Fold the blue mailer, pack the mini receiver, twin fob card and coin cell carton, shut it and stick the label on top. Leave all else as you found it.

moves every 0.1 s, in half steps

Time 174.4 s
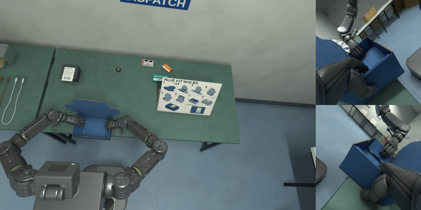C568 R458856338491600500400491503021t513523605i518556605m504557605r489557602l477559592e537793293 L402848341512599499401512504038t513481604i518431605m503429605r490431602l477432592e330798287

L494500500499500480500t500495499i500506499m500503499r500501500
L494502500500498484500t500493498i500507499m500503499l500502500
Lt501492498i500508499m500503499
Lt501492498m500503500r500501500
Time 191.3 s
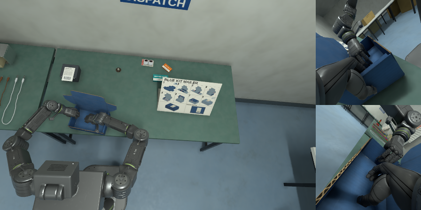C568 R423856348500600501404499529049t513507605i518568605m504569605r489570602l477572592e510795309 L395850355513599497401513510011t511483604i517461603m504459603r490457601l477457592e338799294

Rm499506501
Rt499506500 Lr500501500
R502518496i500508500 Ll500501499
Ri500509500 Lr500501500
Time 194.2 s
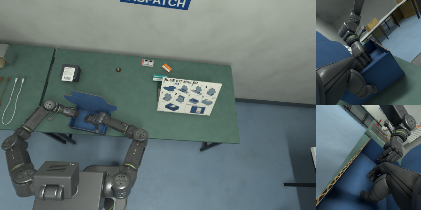C568 R422856347499600500404499529038t512520603i517573605m503568605r489570602l477572592e510795309 L395850355523597496403523511005t513481604i517463604m504463604r490459601l477459592e337798295

Rm500502500 L506516508502504514500t502478494i500503499m501506497
R506512496t500490501 L506518508502506514500t501479494m500506496l499502500
R506486496 L508520510502506514500t500480494
R504456496500500498500 L506522510502506514500t498481495i500505498m501507495
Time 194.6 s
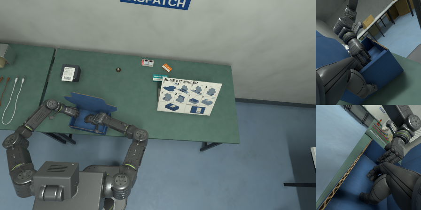C568 R423855347500600500404500529045t512513604i518572605m503569605r489570602l477572592e510795309 L396851357515599497402516514004t515479604i517462604m506462605r490459601l477459592e339796298

R494424494510502498500i500499500 L506522506
R482402487520504495500t501497500i500498500 L502516500500502506500t498484496m499509495l501502499
R467396479528506493500
R457398477532508493500e485464522 L500512496500500502500
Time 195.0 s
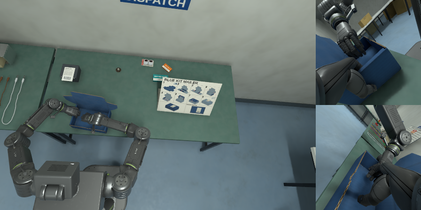C568 R420840345503599511405499531048t513509604i518570605m503569605r489570602l477572592e511790311 L396852357512599498402512516004t513479604i519462604m503462604r490459601l477460592e340796299

R439418476532508493500 Lm501508495
R423442472532508493500
R407472467532508493500
R401496467532508493500
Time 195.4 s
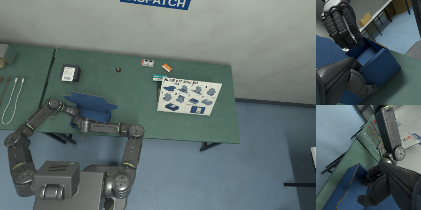C568 R410832342507596526406498535049t513509604i518570605m503569605r489570602l477572592e503788314 L396852358511599498402512516004t513479604i519462604m504462604r490459601l477460592e340796299

R423518474524506495500
R452530485
R478530495
R492526498
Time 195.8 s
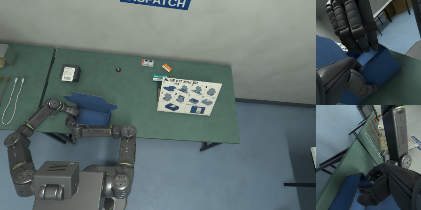C568 R399836340510593535407496537049t513509604i518570605m503569605r489570602l477572592e492792314 L396852358512599498402512516004t513479604i519462604m504462604r490459601l477460592e340796299

R498520498 Lt498484496m501509495l502501500
R500518498
R502516500
R504520502
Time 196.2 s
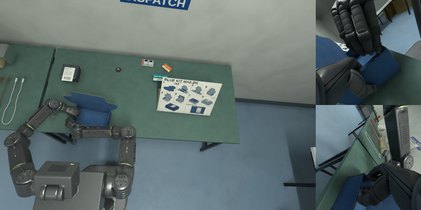C568 R399837339509593536407495537048t513509604i516570605m503569605r489570602l477572592e491793313 L396852357511599498402512515004t513479604i519462604m503462604r490459601l478461592e340796299

R504520502
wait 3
Ri502498500
Ri503497501
Lm501509494l500500499
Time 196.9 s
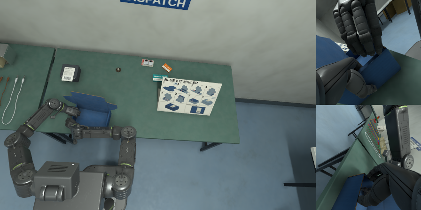C568 R399838339508593536407494536049t512509604i517571605m503569605r489570602l477572592e492794313 L396852357511599498402512516004t512479604i519462604m503462604r490459601l478461592e340796299

hold
Rt502500501
Ri503496501
L498510498t499491498i499503499m500505497
L496508498500498504500t500501500i500499500m499500500
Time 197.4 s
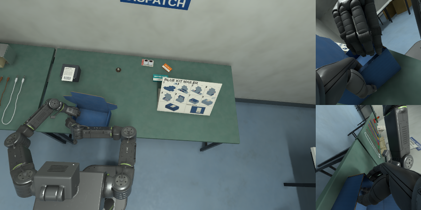C568 R399838339508593536407494537049t512509605i517571606m503569605r489570602l477572592e492794313 L396852357511599498402512515005t513479604i519462604m504462604r490459601l478460591e340796299

L496506498500498508500m500499500r500499500l500499500
Ri503496500 L494504498500496510500t500502500i500498501m501499500r500498500l499498500
L494500498500496510500t500502500m501498500r500497500l500498500
Rt502501499i503495500 L492498498500498508500t500503500i500497501m500498500r500496500l500497500
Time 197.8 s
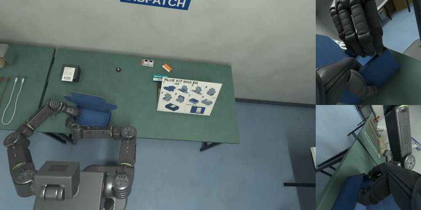C568 R399838339508593536407493537049t513509605i518571605m503569605r489570602l477572592e492794313 L396853357507600499401507514010t512482604i519459605m504459605r490457601l477458591e340795299

R504500500 L492498498500498508500t500506500i501487500m500487500r500487501l499488501
R504472500 L492496496500498510500t500510500i500476499m500477499r500484501l500480501
R522454501494504498500t501493500i503502501m500507501r500507500l500505499e516470514 Lt500507500i499474497m500481499l500483501
R556444502486512504500t499487500i502511500m500512500r500512500l500510497e550468511 L500496496500498506500t500502500i498484498m500488500r500491500l500491500
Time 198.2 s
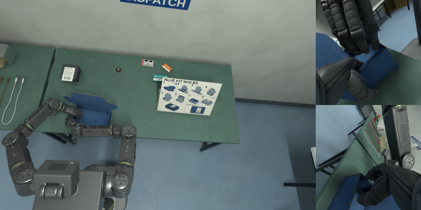C568 R400834340509593534408495538053t514506604i521570606m503573606r489573602l477576591e492792314 L394852358502600499401502513040t512490604i518436604m504438604r490441602l477440592e338794299

R588450504476518509500t499485500i498516500m500515500r500512500l500511496 Lt500498500i499497500m500497501l500494499
R610458507470522511500t499490500i497512499r500509500 Lt500496500i500503502m500500501
R616464511468524513500i497506499m500505500r500505500 L502482498t500495500
R616466511468524513500 L500452498i500502501l500499500
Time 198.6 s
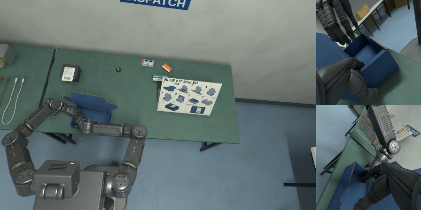C568 R414828341507598521412496548079t513494604i518584605m503585605r489584602l477584588e507789313 L394852357501600499401501512037t512487604i518436605m504437605r490438602l477435592e338794299

R616466509468524513500 L500424496
R616464509468524513500 L500406494i500501500e476454507
R598470505474520511500 L500400494e474444511
R564480504482514506500 L500398496e476434515
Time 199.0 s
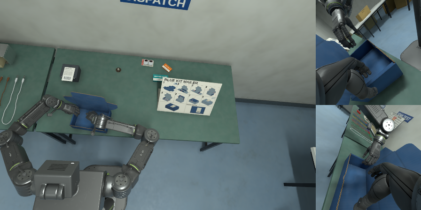C568 R432822342501600504419499559079t513494605i518585605m503585605r489585602l477584588e523786308 L394838357501600499401501512034t512484604i518437606m504437605r490438602l477435592e334788299

L502416496e482444512
L500446496
hold
R502500498 L500492498
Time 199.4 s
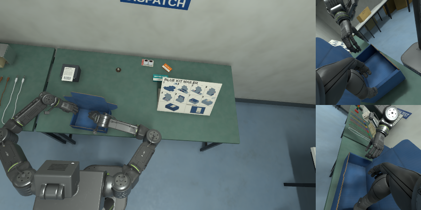C568 R436821342500600500421500562079t513494605i518585605m503585605r489585602l477584588e526785306 L394828357501600499401501512034t512484604i518437606m504437605r490438602l477435592e331781300

hold
hold
hold
hold
R532478507512508506500 L471492473
